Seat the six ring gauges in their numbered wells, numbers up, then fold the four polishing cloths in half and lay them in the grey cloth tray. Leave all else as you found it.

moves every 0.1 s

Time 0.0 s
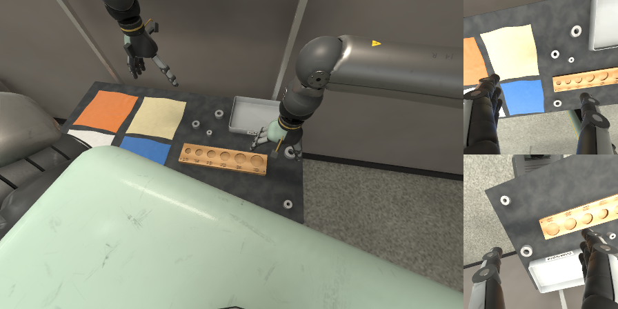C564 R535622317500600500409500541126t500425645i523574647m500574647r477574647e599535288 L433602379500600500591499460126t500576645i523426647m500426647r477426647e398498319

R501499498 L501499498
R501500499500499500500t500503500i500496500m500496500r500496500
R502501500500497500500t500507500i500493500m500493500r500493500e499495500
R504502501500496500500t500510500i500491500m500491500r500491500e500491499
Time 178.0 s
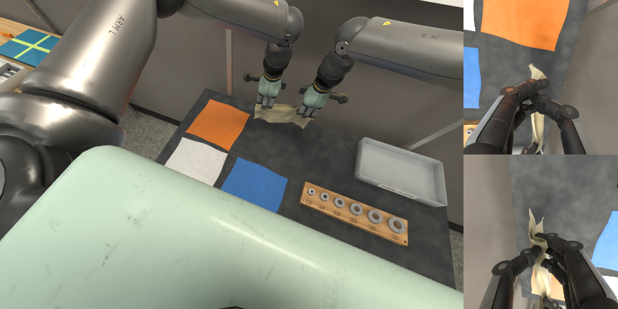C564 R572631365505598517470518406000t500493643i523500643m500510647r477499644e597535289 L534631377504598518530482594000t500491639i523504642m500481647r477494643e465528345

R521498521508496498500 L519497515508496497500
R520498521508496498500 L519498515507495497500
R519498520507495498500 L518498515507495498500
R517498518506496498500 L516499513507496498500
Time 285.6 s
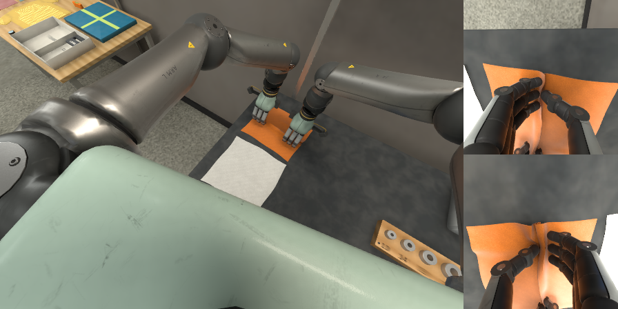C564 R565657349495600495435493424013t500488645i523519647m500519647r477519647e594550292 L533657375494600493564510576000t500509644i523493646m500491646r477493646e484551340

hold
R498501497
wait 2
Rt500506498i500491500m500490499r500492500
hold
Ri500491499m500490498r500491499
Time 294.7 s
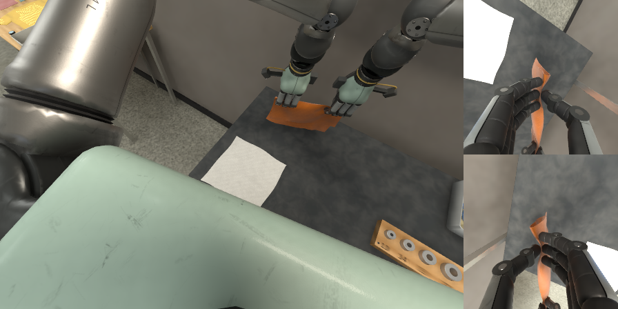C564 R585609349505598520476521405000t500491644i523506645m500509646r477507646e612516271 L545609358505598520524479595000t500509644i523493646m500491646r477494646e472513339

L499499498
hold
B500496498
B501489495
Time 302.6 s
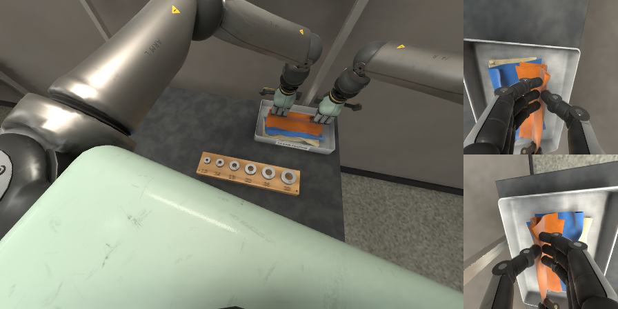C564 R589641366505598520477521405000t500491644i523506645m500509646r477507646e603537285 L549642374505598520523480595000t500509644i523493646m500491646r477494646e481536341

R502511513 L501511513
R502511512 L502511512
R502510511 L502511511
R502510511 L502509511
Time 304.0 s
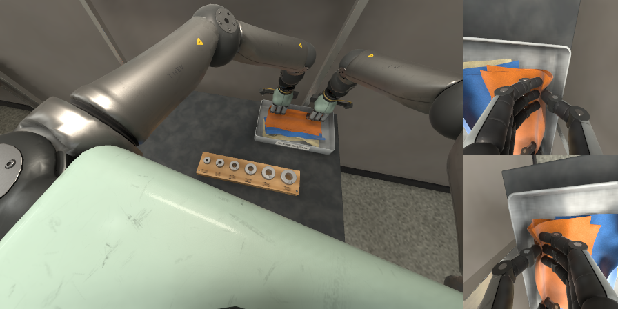C564 R592651377505598520477521405000t500491644i523506645m500509646r477507646e591548293 L551651385505598520523479595000t500509644i523493646m500491646r477494646e489547337

Rt500496501i500504502m500502501r500504501 Lt500504501i500496501m500498501r500496501
R499498498t500491501i500508502m500506501r500508501 L498498498t500508501i500492501m500494501r500492501
R499497497t500487501i500511501m500510501r500510501 L498497498t500513501i500490501m500490501r500490501
R499496496t500491500i500508500m500508500 L498496497t500508500m500493500
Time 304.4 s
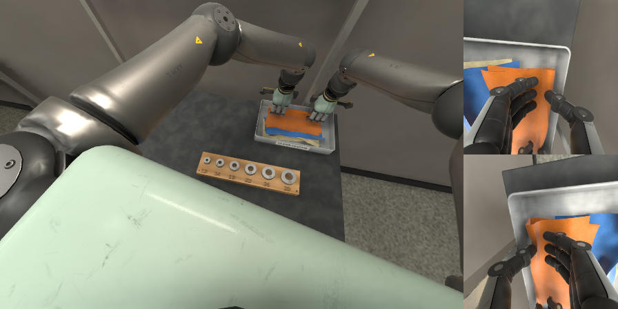C564 R592651376505598520477521405015t500483645i523514647m500515647r477514647e592548293 L551651385505598520523479595015t500517645i523486647m500484647r477486647e489546337

R499495497t500496500m500504500 L498495497t500504500
R499494497 L499494498
R499492497 L499492498
R500490498 L499490498
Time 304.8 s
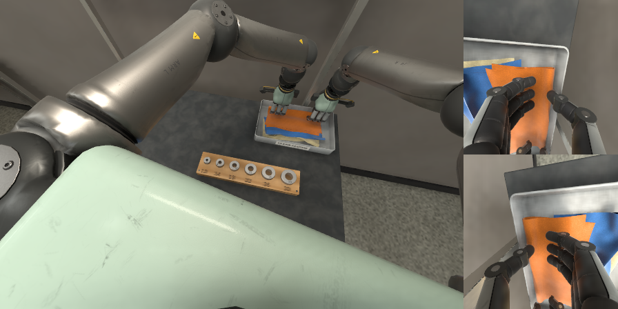C564 R592648376505598521477521405019t500480645i523517647m500518647r477517647e593546292 L551648385505598520523479595019t500519645i523483647m500483647r477483647e488545338

R500485498 L498485498
R499480496499500500500 L498481497
R498476494497500501500 L498475494498500500500
R497473491495500501500 L497472491495500501500
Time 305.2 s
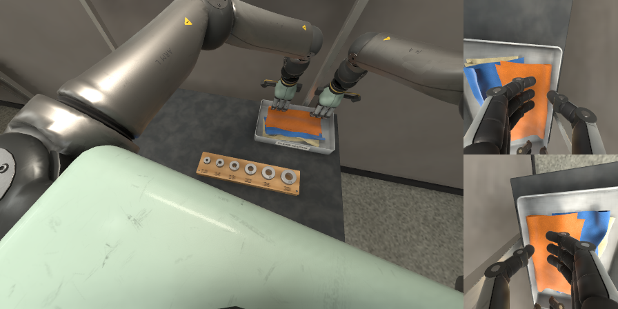C564 R591639374504598518477518404019t500481645i523517647m500518647r477517647e594541291 L551639383505598518523481595019t500519645i523483647m500483647r477483647e486539339

R496471487493500501500e491481503 L496471487492500502500
R495472484491500502500 L495473484491500502500
R496474483491500502500 L495475483491500502500
R496477484492500502500 L495478484492499502500
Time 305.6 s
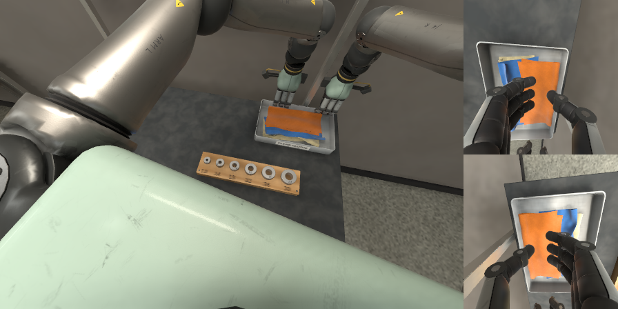C564 R590628368501600506477506403019t500481645i523517647m500518647r477517647e592532291 L549628377502600506523494597019t500519645i523483647m500482647r477483647e485532338

R497483487494500502500 L497483487494499502500
R498488491496500501500 L497488491495500501500
R498494494497500500500 L498494495
L498498498
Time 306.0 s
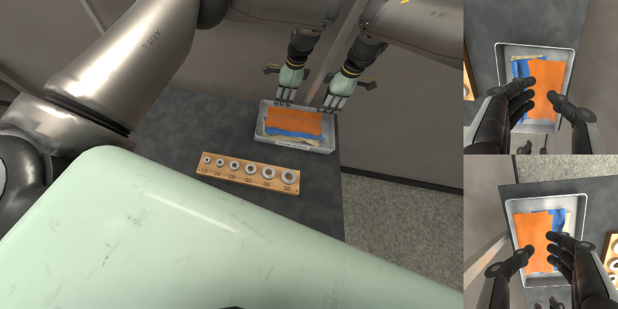C564 R589623365500600500477500403019t500481645i523517647m500518647r477517647e590529292 L548623374501600500523500597019t500519645i523483647m500482647r477483647e485529338

hold
hold
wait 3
R500500498
hold
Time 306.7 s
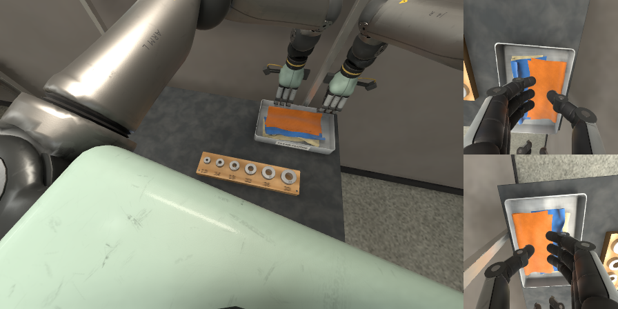C564 R589624365500600500477500403019t500481645i523517647m500518647r477517647e590529292 L548624374500600500523500597019t500519645i523483647m500482647r477483647e485529338

hold
hold
R495499493500501500500t500497500i500503500m500503500r500503500 L495500495500501500500t500503500i500497500m500497500r500497500
R490501486500503500500i500504500r500504500 L491502491500503500500t500504500i500496500m500496500r500496500
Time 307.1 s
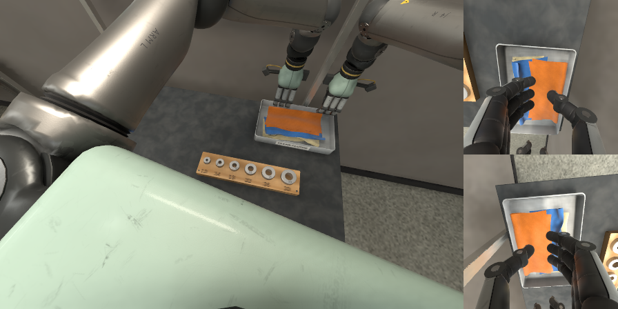C564 R588624363500600500476500403022t500480645i523518647m500519647r477518647e591529291 L547624372500600500524500597021t500520645i523482647m500481647r477482647e484529338

R484502479500504500500t500497500m500503500 L486502486500504500500
R478503474500506500500 L481503481500506500500
R473504468500507500500 L477504477500507500500
R470505463500508500500 L474505475500508500500
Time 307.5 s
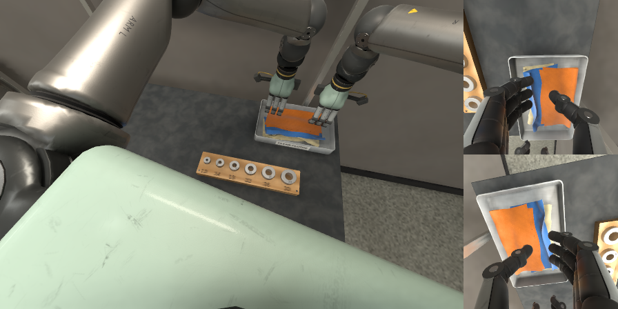C564 R578626351500600500467500406026t500477645i523521647m500521647r477521647e600528286 L539626364500600500533500594027t500523645i523479647m500479647r477479647e474527342

R469506462500509500500 L474506473500509500500
R469506462500509500500 L474506473500509500500
R469506462499508500500 L474506473500508500500
R468506461499509500500e504504498 L473506473499508500500
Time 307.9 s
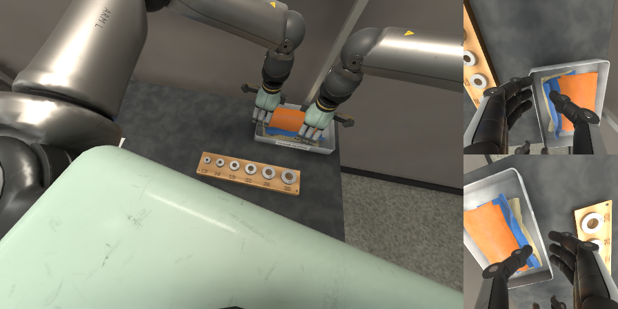C564 R564629335501600500454501411026t500477645i523521647m500521647r477521647e606529282 L527629353501600501546499589027t500523645i523479647m500479647r477479647e461526346

R468506461499509500500e503504499 L473506473499509501500
R469505462500508501500e499503501 L473506473500509501500
R470506463500508501500e493497504 L475506474500508500500
R471505465500508500500e491496506 L476505475499508500500
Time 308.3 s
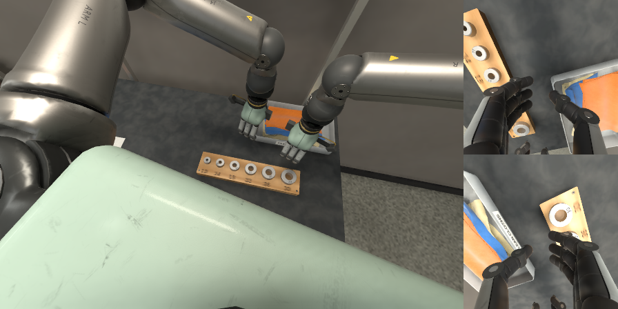C564 R550632319500600501443501418026t500477645i523521647m500521647r477521647e606529282 L516632342500600500557500582027t500523645i523479647m500479647r477479647e451526347

R475504470499507500500e491502507 L479504479499507500500
R480504476499506500500e494505506 L483504483500505500500
R486503482500504500500 L488503487500504500500
R491502486500503501500 L492501490500503501500
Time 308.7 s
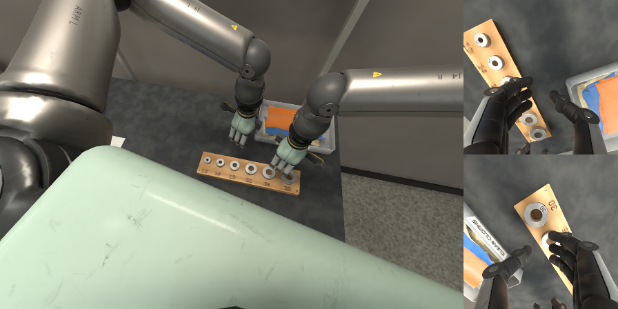C564 R542634310501600501437501423026t500477645i523521647m500521647r477521647e603530285 L509634335501600500563500578027t500523645i523479647m500479647r477479647e446527348

R495500492 L496500494
hold
hold
hold
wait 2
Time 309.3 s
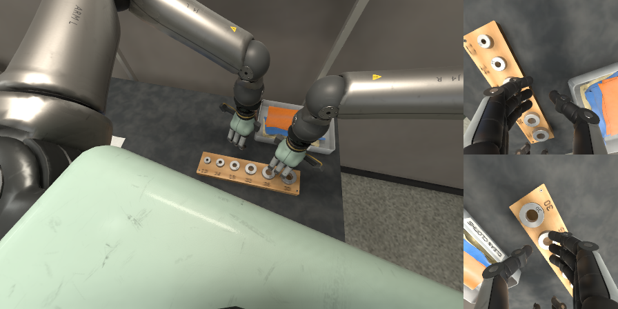C564 R541634309500600500436500423026t500477645i523521647m500521647r477521647e603531285 L509634334500600500564500577027t500523645i523479647m500479647r477479647e446527348

R500499500 L501499499
hold
hold
R500500499
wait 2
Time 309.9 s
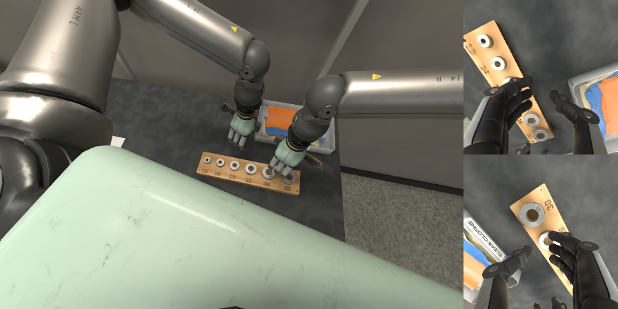C564 R542634309500600500436500423026t500477645i523521647m500521647r477521647e603531285 L509634334500600500564500577027t500523645i523479647m500479647r477479647e446527348

B499504502
B498511505
B497519508
R496499500500500499500 B496526512
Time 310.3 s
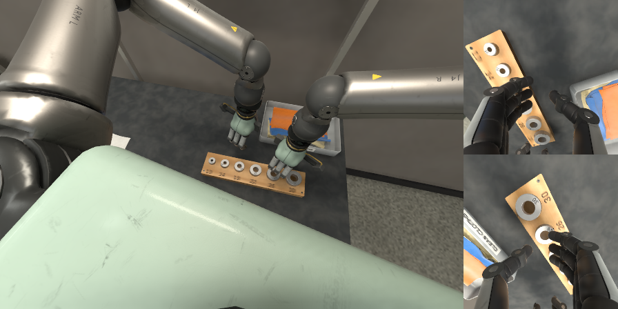C564 R541634309499600500436500423026t500477645i523521647m500521647r477521647e603531284 L508634335499600500564500577027t500523645i523479647m500479647r477479647e446527348

L496500501 B495533515
B493540518
B492546521
B491551524
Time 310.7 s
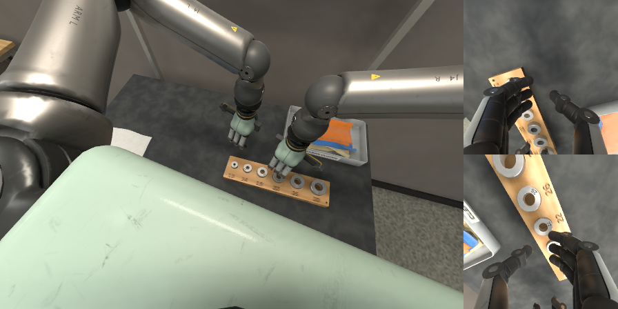C564 R541634309500600500436500423026t500477645i523521647m500521647r477521647e606531283 L509634334500600500564500577027t500523645i523479647m500479647r477479647e449527347

B490556526
B489560527
B489564530
B488566531
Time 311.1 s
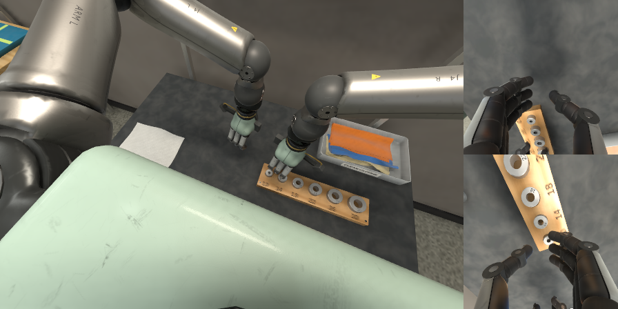C564 R541634309500600500436500423026t500477645i523521647m500521647r477521647e607531283 L509634334500600500564500577027t500523645i523479647m500479647r477479647e451527347

B488567531
B488569532
B488569532
B487568531
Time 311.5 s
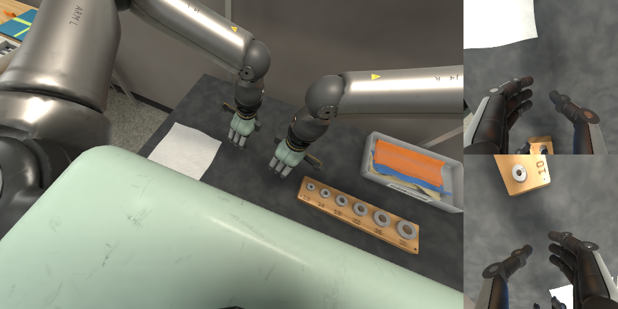C564 R541634309500600500436500423026t500477645i523521647m500521647r477521647e607531282 L509634334500600500564500577027t500523645i523479647m500479647r477479647e451527347

B488566531
B489563530
B489559528
B490555525
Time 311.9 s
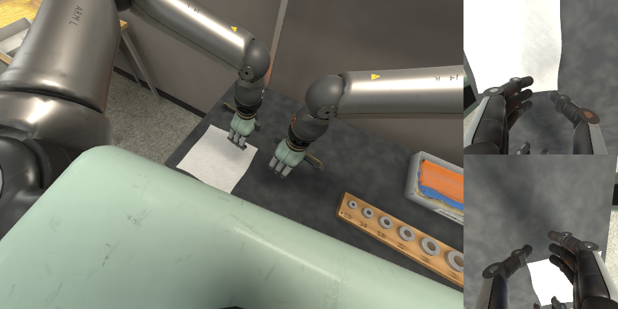C564 R542634309500600500436500423026t500477645i523521647m500521647r477521647e607531283 L509634334500600500564500577027t500523645i523479647m500479647r477479647e451527347

B491551523
B492546521
B493540519
B495532515
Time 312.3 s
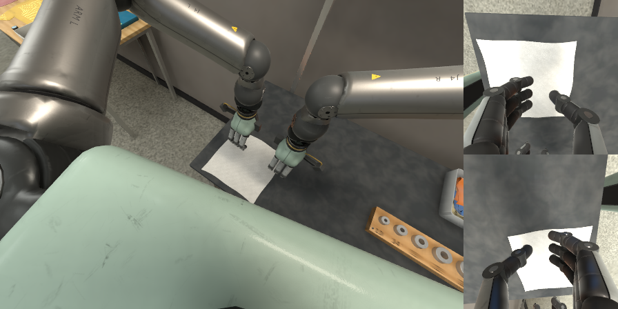C564 R542634309500600500436500423026t500477645i523521647m500521647r477521647e606531283 L509634334500600500564500577027t500523645i523479647m500479647r477479647e450527347

L502499498500500500500 B496526512
B497518508
R502499498 B498510505
hold
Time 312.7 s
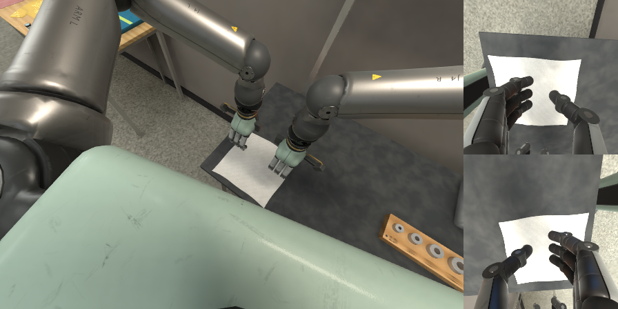C564 R542634309500600500436500423026t500477645i523521647m500521647r477521647e604531284 L510634334500600500564500577027t500523645i523479647m500479647r477479647e447527348

hold
hold
hold
hold
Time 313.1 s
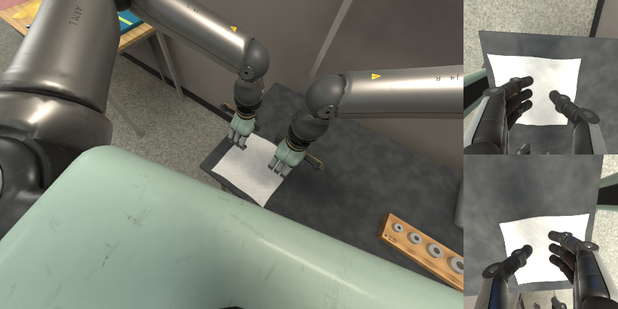C564 R541634309500600500436500423026t500477645i523521647m500521647r477521647e603531285 L509634334500600500564500577027t500523645i523479647m500479647r477479647e445527348

hold
hold
hold
R500504499 L499504498
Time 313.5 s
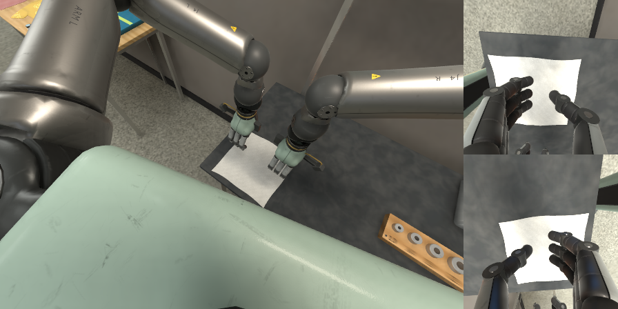C564 R541634309500600500436500423026t500477645i523521647m500521647r477521647e603531285 L509634334500600500564500577027t500523645i523479647m500479647r477479647e446527348

R499510500499499501500 L497510498499499501500
R497518501498499502500 L495518498498499502500
R497524501497498502500 L494524498497499502500
R497526501497498502500 L494526498497498502500
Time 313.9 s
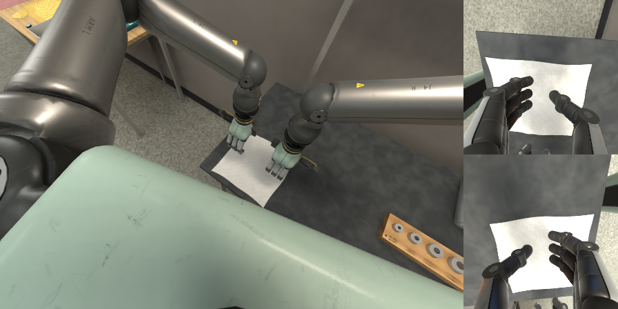C564 R541643310498600496438496422026t500477645i523521647m500521647r477521647e602537286 L507643334497600496562505578027t500523645i523479647m500479647r477479647e447532349

R497525501498499503500 L495525498498498502500
R498524499499499502500 L497524498
R500521499 L498521498
R500516499 L499517498500500500500
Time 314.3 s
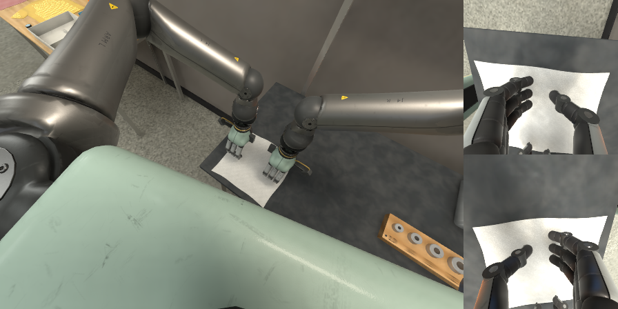C564 R540653310496600495439493421026t500477645i523521647m500521647r477521647e601544288 L505653334496600495561507579027t500523645i523479647m500479647r477479647e448539349

R500513499 L499514499
R499510499 L500510499
R499507499 L500507499
R500503499 L500503499
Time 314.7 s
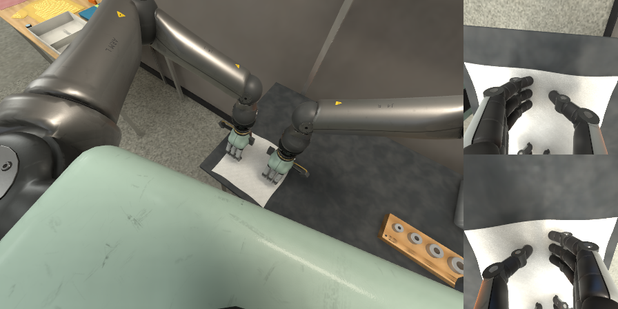C564 R540657310496600495439493421026t500478645i523521647m500521647r477521647e600548288 L506657334496600495561506579026t500522644i523479647m500479647r477479647e450543350

hold
hold
R499501497t500499500 L498501497499500501500
R498501495 L497501496498500501500e504499499
R496501493499500501500e497499502 L496501494498500501500
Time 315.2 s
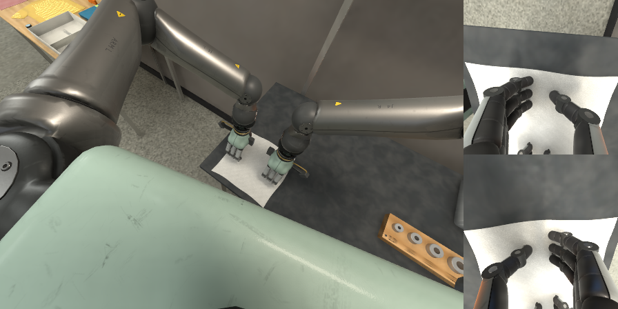C564 R540657310496600495439494421027t500476645i523521647m500521647r477521647e600548288 L505657333496600495561507579027t500524645i523479647m500479647r477479647e450542350

R495501492e496500503 L494501492498500502500
R494501490 L493502490
R493501489t500503500 L492502489t500497500
R493501490t500505500 L492502489t500495500
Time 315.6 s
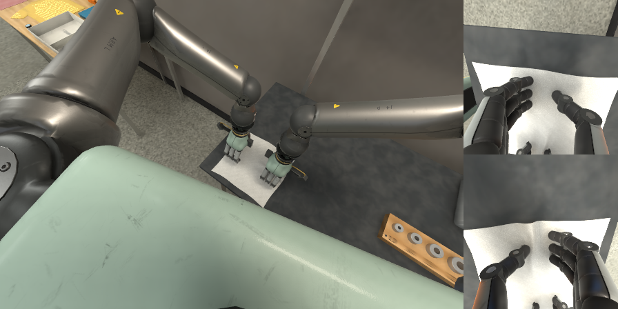C564 R537657307495600495439494421030t500473645i523521647m500521647r477521647e600547289 L503657331495600494561508579031t500528646i523479647m500479647r477479647e449542350

R494501491 L492502490t500493500
R495501492t500506499 L493502491t500492499
R496501493t500507499 L494502493t500491499
Lt500491498
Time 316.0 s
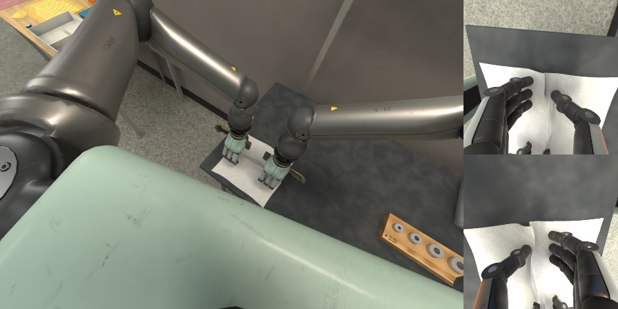C564 R536657305495600495439493421027t500476645i523521647m500521647r477521647e599548289 L502657329495600494561508579029t500526646i523479647m500479647r477479647e448542350

Rt500505499
R499501497 Lt500493498
Rt500504499
L498501497
